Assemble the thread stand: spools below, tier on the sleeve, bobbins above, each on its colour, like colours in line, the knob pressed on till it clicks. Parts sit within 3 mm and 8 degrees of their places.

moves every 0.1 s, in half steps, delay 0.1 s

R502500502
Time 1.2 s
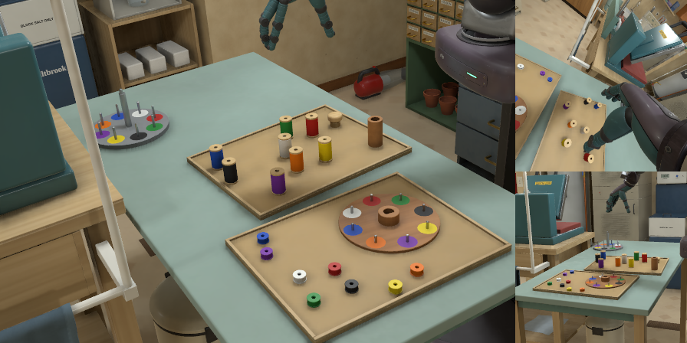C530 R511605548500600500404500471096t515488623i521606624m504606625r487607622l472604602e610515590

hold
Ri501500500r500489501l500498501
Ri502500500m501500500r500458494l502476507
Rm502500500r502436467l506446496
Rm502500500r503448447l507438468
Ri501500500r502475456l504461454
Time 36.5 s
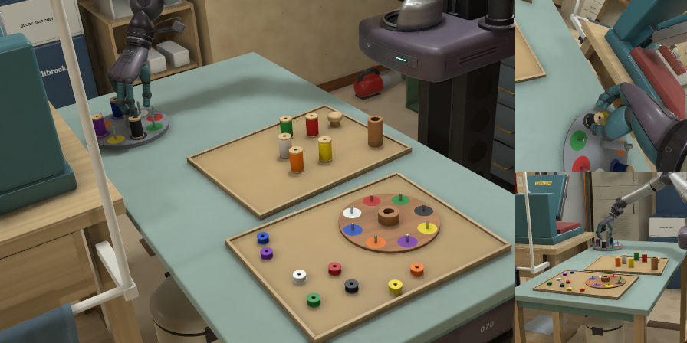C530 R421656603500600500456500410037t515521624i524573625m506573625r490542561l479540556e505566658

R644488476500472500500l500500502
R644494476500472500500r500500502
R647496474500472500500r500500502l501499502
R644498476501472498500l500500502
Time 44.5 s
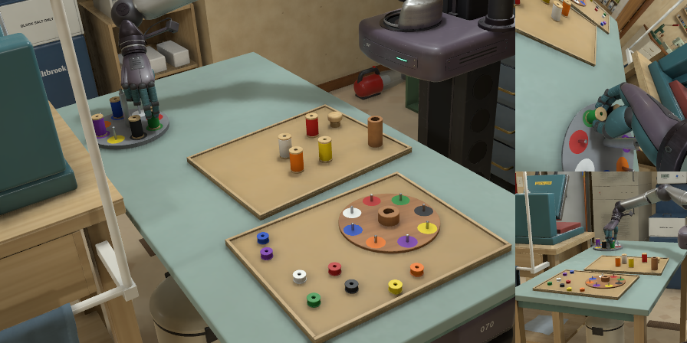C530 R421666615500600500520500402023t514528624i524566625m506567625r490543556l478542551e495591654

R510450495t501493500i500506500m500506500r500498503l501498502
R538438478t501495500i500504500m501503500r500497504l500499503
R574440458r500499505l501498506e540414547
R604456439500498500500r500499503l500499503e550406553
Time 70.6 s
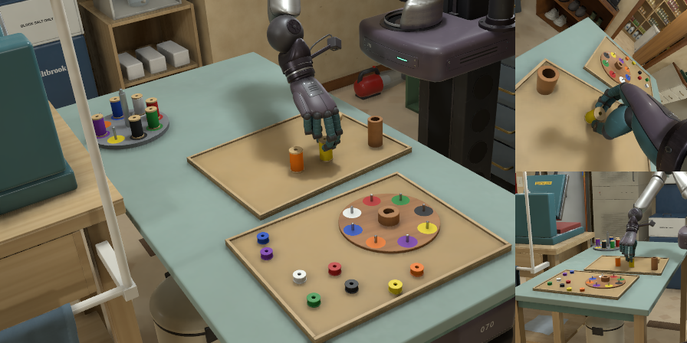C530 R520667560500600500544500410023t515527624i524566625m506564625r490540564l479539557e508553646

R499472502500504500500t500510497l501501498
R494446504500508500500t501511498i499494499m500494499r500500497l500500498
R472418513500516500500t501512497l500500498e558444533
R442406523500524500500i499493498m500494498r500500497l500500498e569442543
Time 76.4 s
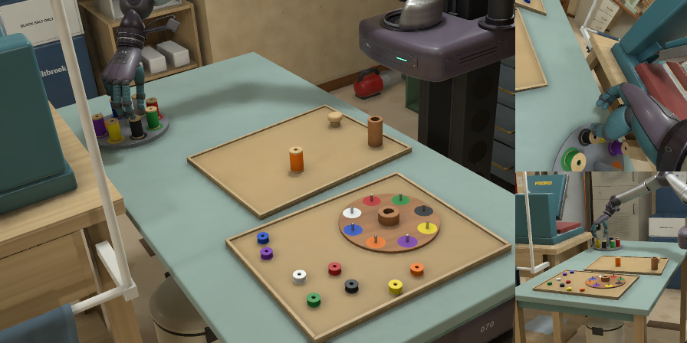C530 R421654592500600500469500405037t515521624i524573625m506573625r490541562l478540558e502566651

R638498435500464500500r500500502
R636498436500464500500r500500502
R636498434500464500500r500500502
R636498434499466497500
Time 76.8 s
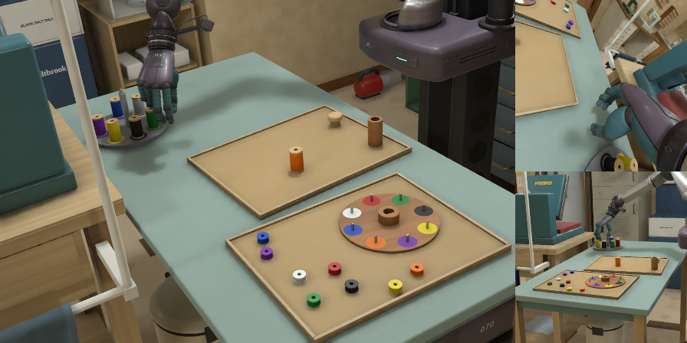C530 R440654582499600500486500401037t515521624i524573625m506573625r490540565l479539559e506561654

R636498434499466497500
R637498437501466498500
R636498436500464500500
R636498436500464500500
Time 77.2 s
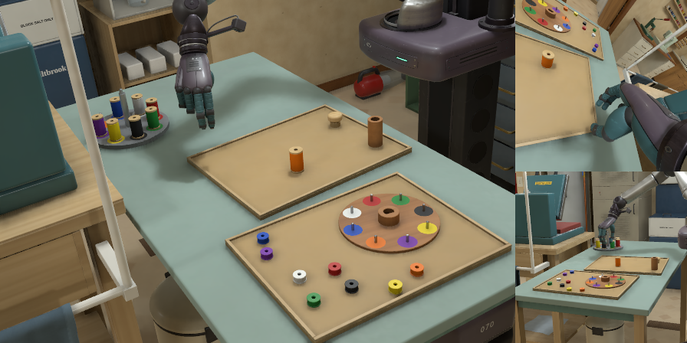C530 R465654570500600500507500400037t515521624i524573625m506573625r490540566l479539559e509554652

R636500436498466499500
R636502436500466500500
R633506437500466500500
R622512444500470500500
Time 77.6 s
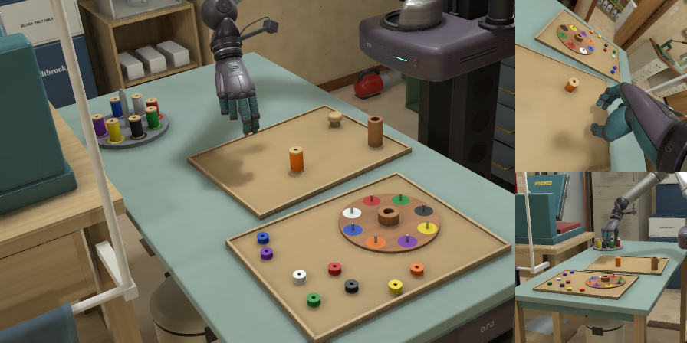C530 R483654561500600500524500403037t515521624i524573625m506573625r490540566l479539559e510552650

R604520452498476499500
R577526465
R552530477
R528522489
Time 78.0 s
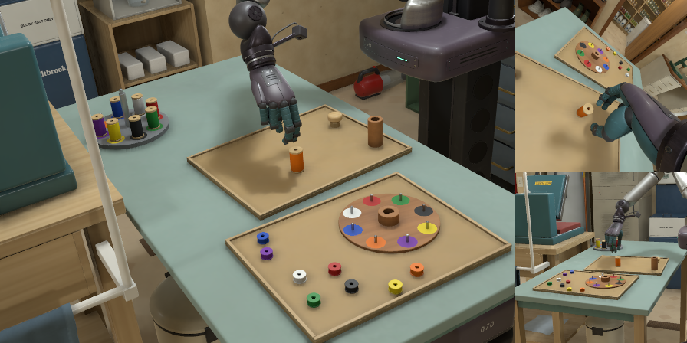C530 R501657553500600500538500408037t515521624i524573625m506573625r490540566l479539559e509551643

R512512496501500498500
R504504500
hold
R502500501500500500500
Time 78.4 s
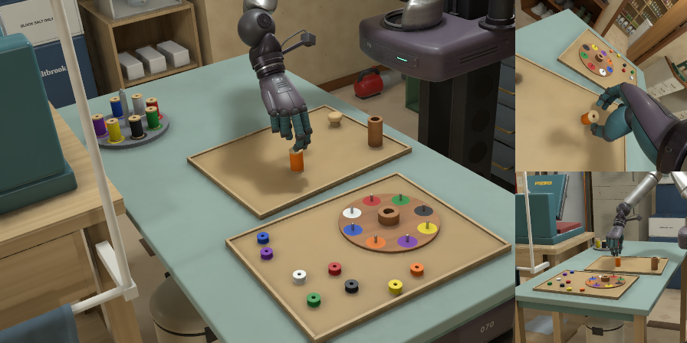C530 R504660551500600500539500408037t515521624i524573625m506573625r490540566l479539559e507552641

hold
R501506503
R501520503
R503530503
R502536501
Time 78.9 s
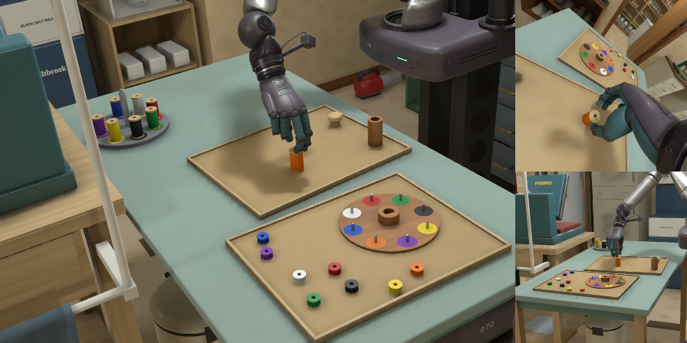C530 R504663551500600500539500408037t515521624i524573625m506573625r490540566l479539559e506554641

R502530501t500505500i500491500m500491500
R502520501
R502510501i500496500m500496500
Rt500504500i500497500m500497500
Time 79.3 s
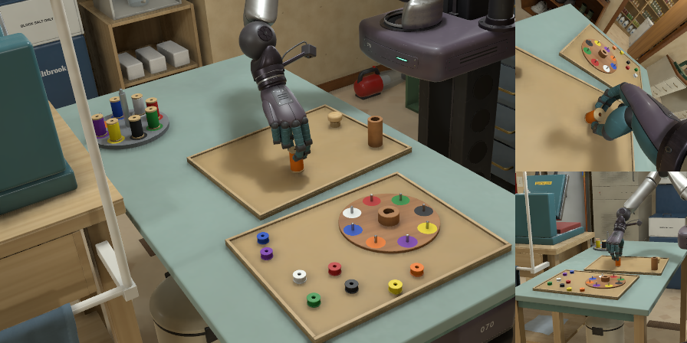C530 R504667551500600500539500408026t515525624i524565625m506565625r490540566l479539559e504557640

Ri500499500m500499500
Rt501509498i499495499m500495499r500500498l500501498
Rt502515496i499493498m500493497r500500497l500500497
Rt502516495m500493497l501500497
Rt501516496i499491498m500491497r500500497l501500497
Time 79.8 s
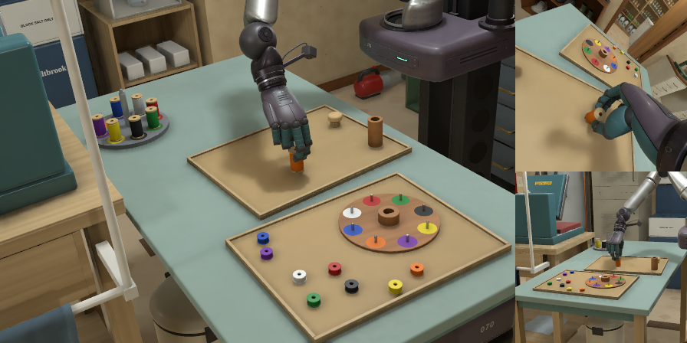C530 R504667551500600500539500408022t515527624i524565625m506564625r490540563l479539557e504557640

Rr500500497
Rl500500498
Rt501516495r500500497l500500498
R501500503
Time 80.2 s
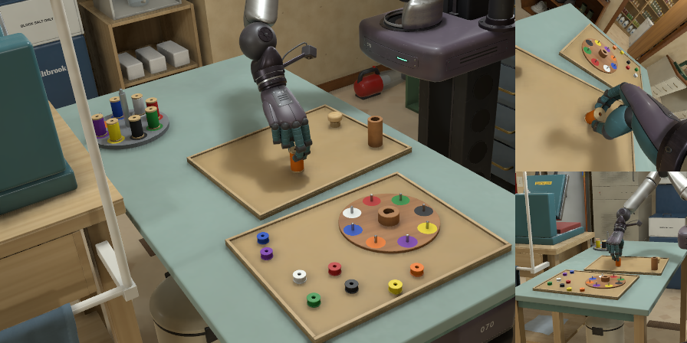C530 R504667551500600500539500408022t515527624i524564625m507564625r491540560l479539555e504557640

Rr499501497l500501498
hold
R501500503
Rr500501499l500501499
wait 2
R501474503500504500500r500501499l500501499
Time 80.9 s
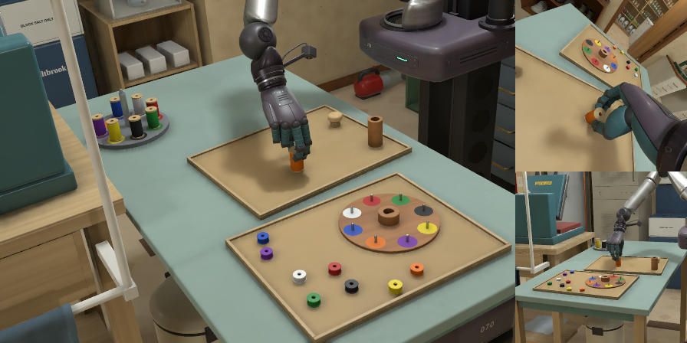C530 R504667551500600500539500408022t515527624i524564625m507564625r490542557l478541552e504557640

R499444502500510500500
R497404503500522500500
R491378507500534500500
R477364517500542500500
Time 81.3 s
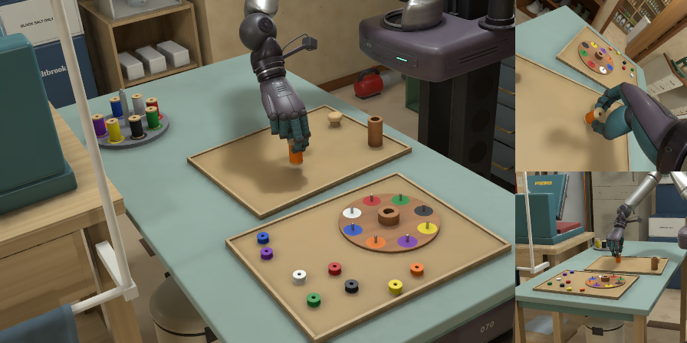C530 R504660551500600500534500406022t515527624i524564625m507564625r490542556l478542551e508552642

R460368527500546500500
R431402547500546500500
R404438560500546500500
R384472574500546500500
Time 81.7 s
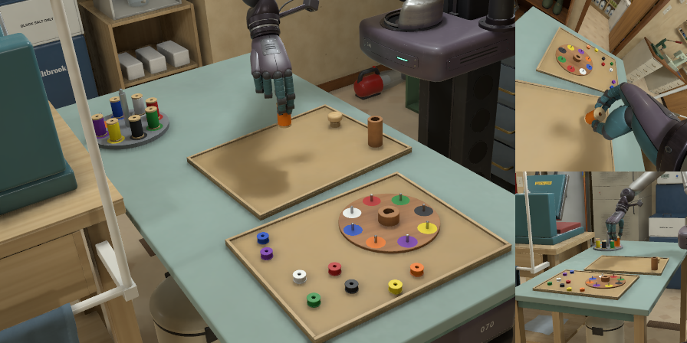C530 R497638556500600500508500400022t515527624i524564625m507564625r490542556l478542551e526535648

R376488579500546500500
R374496583500546500500
R375498581500546500500
R373500582500546500500
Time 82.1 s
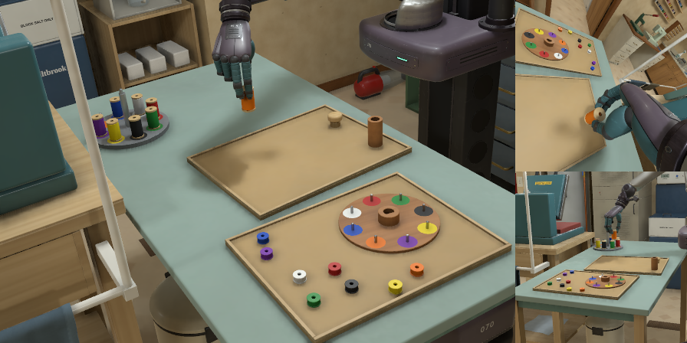C530 R477636568500600500482500402022t515527624i524564625m507564625r490542556l478542551e527536652

R373500580502546501500
R373500580502546501500
R375498581501546503500
R375498581501546503500
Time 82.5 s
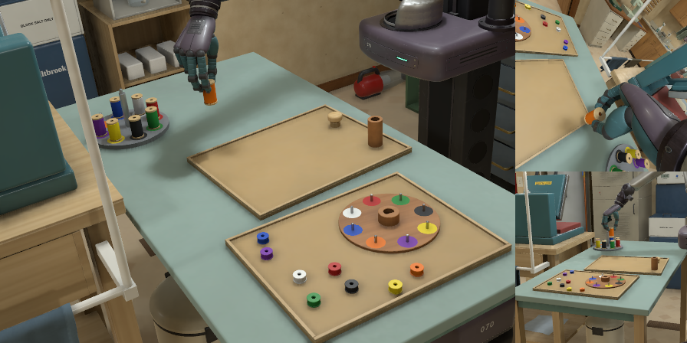C530 R458636580501600500461500408022t515527624i524564625m507564625r490542556l478542551e525537652

R375498581499546502500
R373498580500546500500
R373498580500548500500
R374498578502546501500
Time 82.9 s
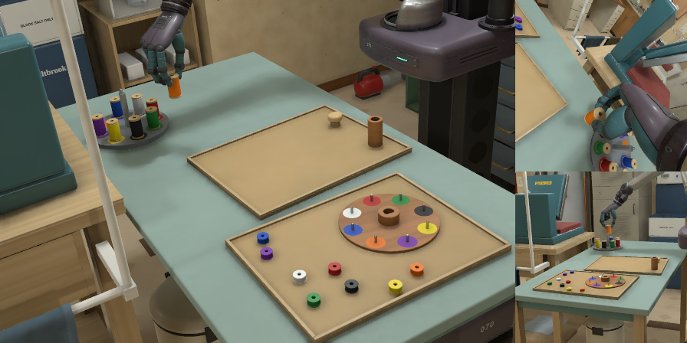C530 R435636594501600499436500423022t515527624i524564625m507564625r490542556l478542551e519542650

R376498579501546503500
R376498579501546503500
R375500581501546503500
R374498578502546501500
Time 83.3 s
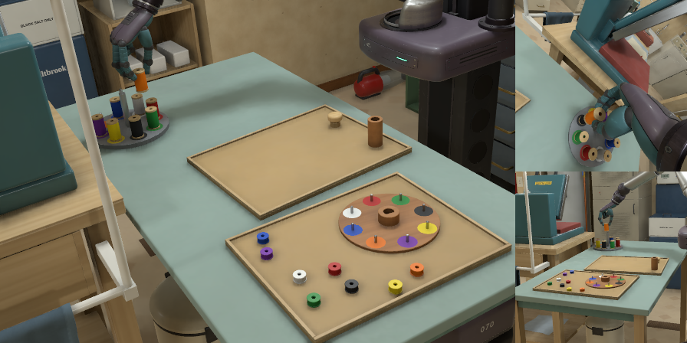C530 R415636607501600499418500442022t515527624i524564625m507564625r490542556l478542551e512548645

R377502577502546501500
R386526570502544501500
R401554563501540503500
R429580546501528503500
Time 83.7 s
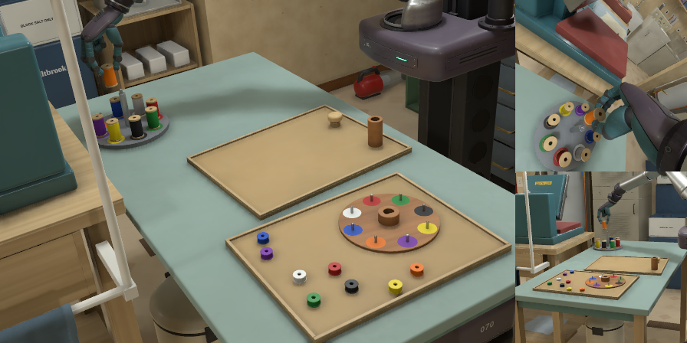C530 R395638619501600500407501464022t515527624i524564625m507564625r490542556l478542551e501561639

R457592529
R481584512
R493566506
R499540502
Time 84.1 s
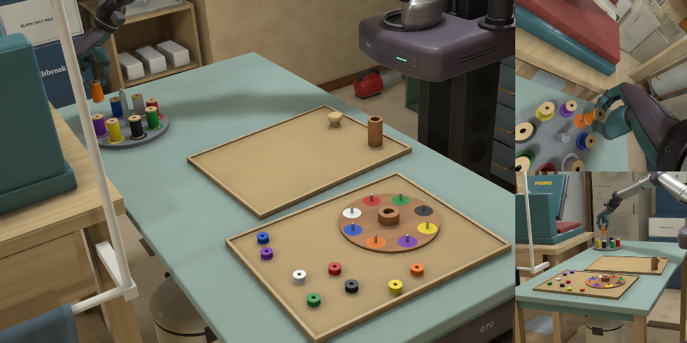C530 R387652624500600500404500473022t515527624i524564625m507564625r490542556l478542551e496572638

hold
hold
hold
R503498499500502500500
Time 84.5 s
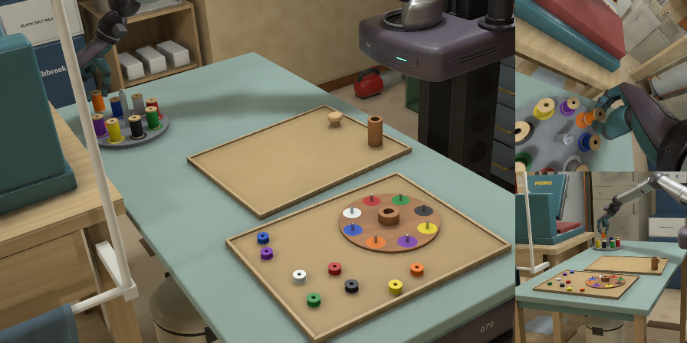C530 R387656624500600500404500473022t515527624i524564625m507564625r490542556l478542551e496573638

hold
R503498499
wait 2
R501500498
hold
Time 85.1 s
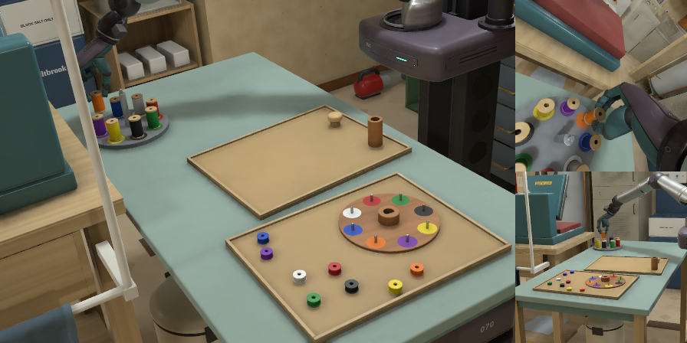C530 R387656624500600500403500474022t515527624i524564625m507564625r490542556l478542551e496573638

hold
R501498498
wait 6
R505498498t500515496i499491497m499492497r500501500
hold
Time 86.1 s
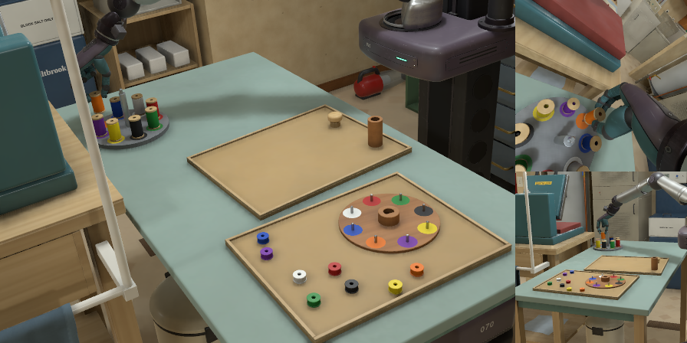C530 R386656624500600500403500474022t515527624i524564625m507564625r490542556l478542551e495574638

hold
R503496499
hold
Rt501511497i499494498m500495498
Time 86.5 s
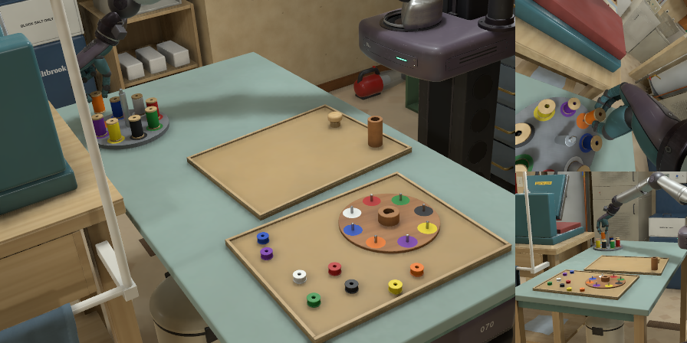C530 R386656624500600500403500474021t514527624i524564625m506563625r490543556l478542551e495573638

R502498501
R502500501
R502504501
R502508501
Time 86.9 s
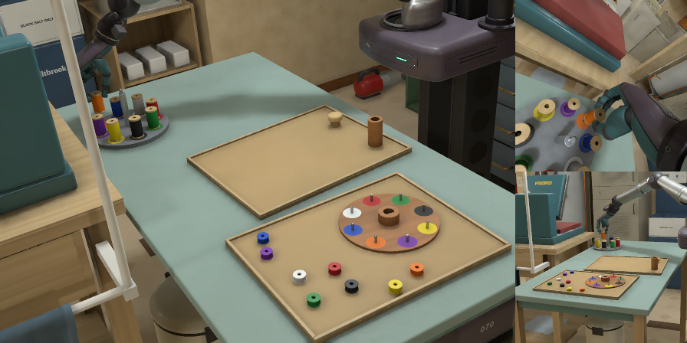C530 R386656624500600500403500474022t514527624i524564625m506563625r490543556l478542551e495574638

R502512501
R502524501
R502536501t502511498
R503544499
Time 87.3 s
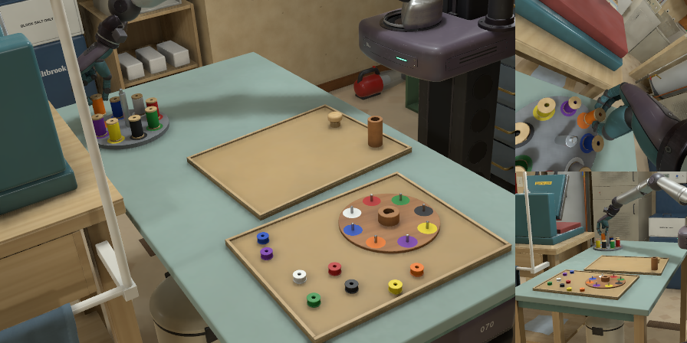C530 R386659624500600500403500474022t514527624i524564625m506563625r490543556l478542551e495575638

R503540499
R503528499
hold
hold
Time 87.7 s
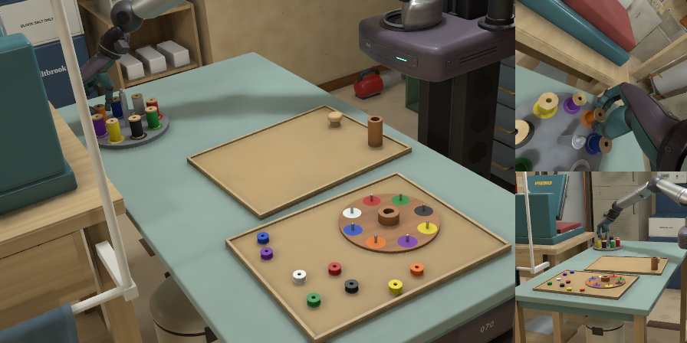C530 R386665624500600500403500474022t515526624i524564625m506563625r490543556l478542551e494579638

hold
Rt501509498i499496499m500497499
R503496499t500503500i500499500m500499500
Rt500499500i500501500m500501500
R504492500
R504470500500498500500t500498500i500503500m500503500
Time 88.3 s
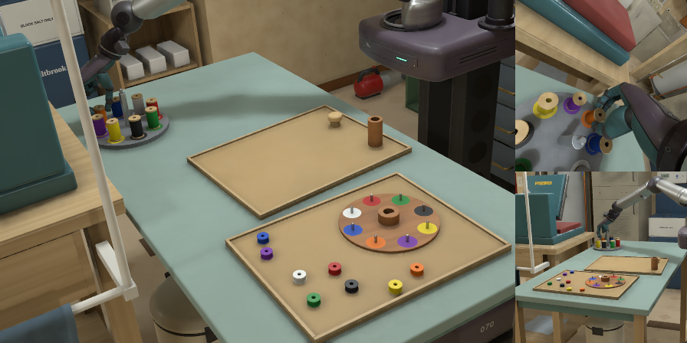C530 R386665624500600500403500474025t515525625i524565625m506564625r490543556l478542551e494579638

R507442498500492500500t500496500i500505500m500505500
R526412493500480500500t500493500i500508500m500509500r500498503l500498504
R553400484500464500500t500495500r500497504l500499503
R589410474500454500500t500498500i499504500r500498506l501498506
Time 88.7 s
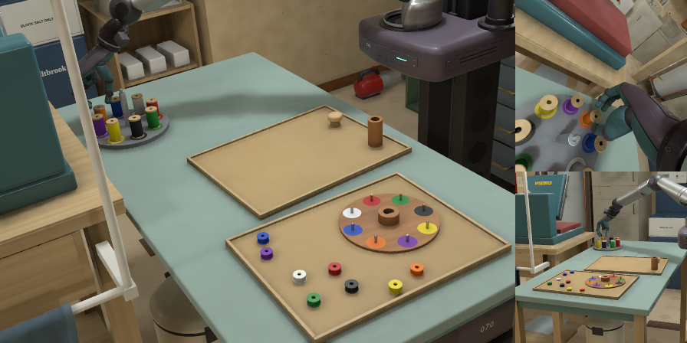C530 R388657623500600500405500469036t515520625i524571625m506571625r490542558l478541553e497571641

R616432465500448500500i499502500r500499503l501500503
R634460457500448500500r500500502l500500503
R642480453498446499500r500500502l500500502
R644492452498446499500
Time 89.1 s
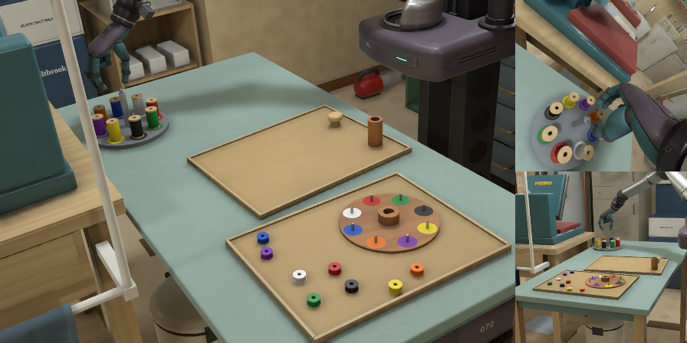C530 R403647619500600501415500447040t515519625i523574625m506574625r490540562l478540557e505559648

R646496453498446499500r500500502
R646498453498446499500r500500502l500500501
R646498453500448500500r500500502
R646500455500446500500r500500502
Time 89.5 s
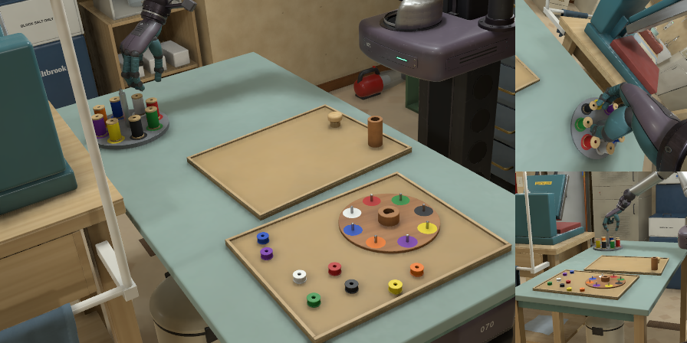C530 R428646611499600500437500422040t515519625i523574625m506574625r490540565l478540559e517549660

R646500455501446498500l501499501
R646500455499446497500
R646498455499448497500
R646498455499448497500
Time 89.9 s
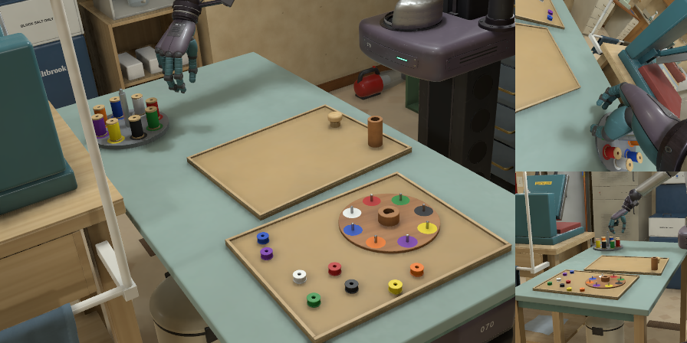C530 R451646603499600500463500407040t515519625i523574625m506574625r490540566l479539560e525545665

R646500455498448499500
R644500454500446500500
R644500454500446500500e527492519
R644498454501448498500e523492513
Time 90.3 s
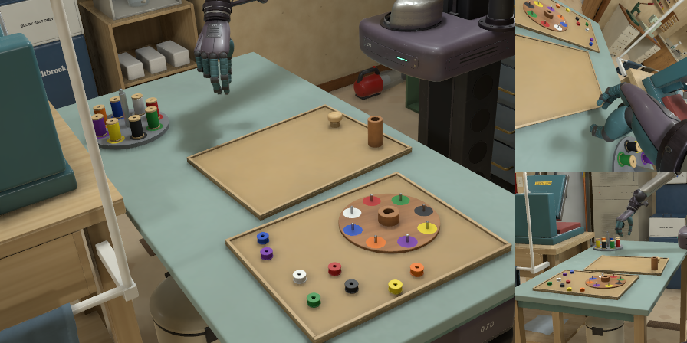C530 R471646597499600500487500401040t515519625i523574625m506574625r490540566l479539560e529543668

R646498455501448498500e519492507
R645498457499448497500e515488499
R645500457498446499500e509488493
R643500456498448499500e504490489
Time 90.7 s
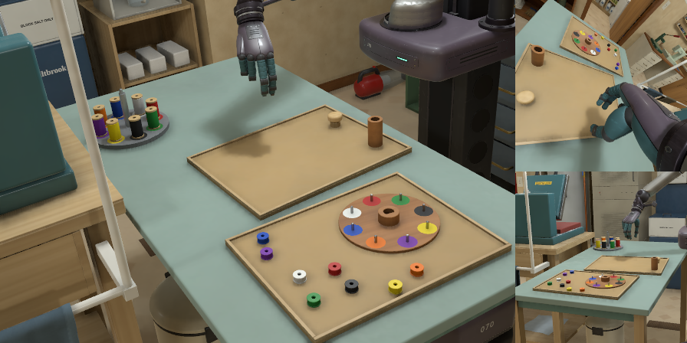C530 R494646589500600500517500401040t515519625i523574625m506574625r490540566l479539560e533541669

R643500456500448500500
R643500456500448500500
R643502456501448498500
R643508456501448498500
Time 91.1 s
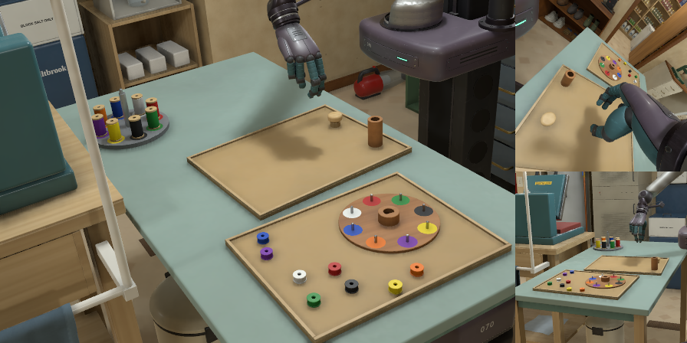C530 R517646582499600500545500410040t515519625i523574625m506574625r490540566l479539560e533539667

R638518458501450498500
R621534463498460499500
R599548469498472499500
R567554481498484499500
